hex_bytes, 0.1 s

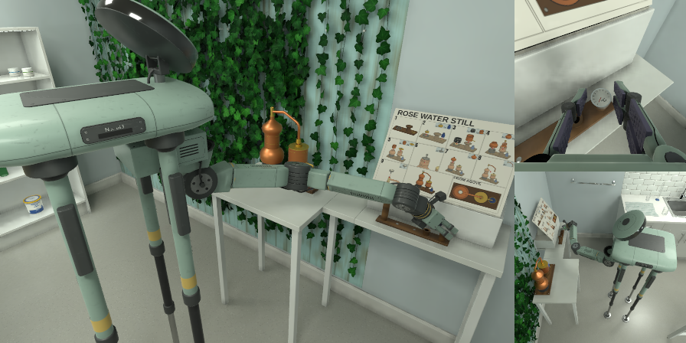R 627 668 911, 74 64 22, 29 0 -96, 45. Base. Camera 724, -1 44 90, 100 2 0

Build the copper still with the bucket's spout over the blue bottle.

800800800800800800CDB800800800
